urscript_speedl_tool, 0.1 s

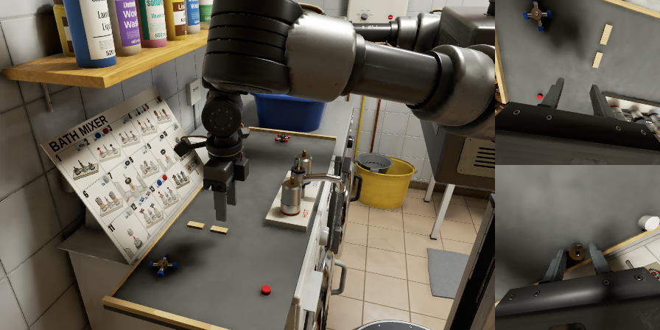R -68 529 999, 0 100 0, -58 0 -81, 44. L -47 438 642, 0 100 0, 31 0 95, 50. Base. Camera 1407, 0 47 88, 100 1 0

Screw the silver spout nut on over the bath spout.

speedl(in_tool([0.000, 0.000, 0.000, 0.00, 0.00, 0.00]), a=5) # right
rq_move(209) # right
speedl(in_tool([0.000, 0.000, 0.000, 0.00, 0.00, 0.00]), a=5) # left
rq_move(139) # left
set_base([0.000, 0.000, 0.00])
